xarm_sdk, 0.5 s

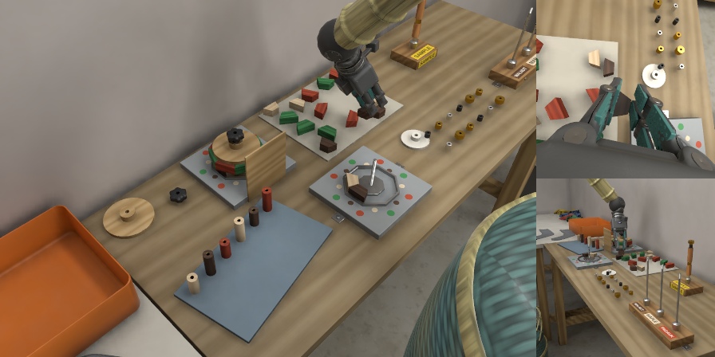R 806 -58 113, 16 -48 -86, -95 -32 0, 24. Camera -130 351 865, 69 -11 -71, -18 -98 -2
arm.set_servo_cartesian([805.7, -57.9, 113.3, -179.7, -30.3, -71.5])
arm.set_gripper_position(182)

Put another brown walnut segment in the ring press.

arm.set_servo_cartesian([757.5, -53.0, 108.2, -179.3, -30.4, -94.1])
arm.set_gripper_position(138)
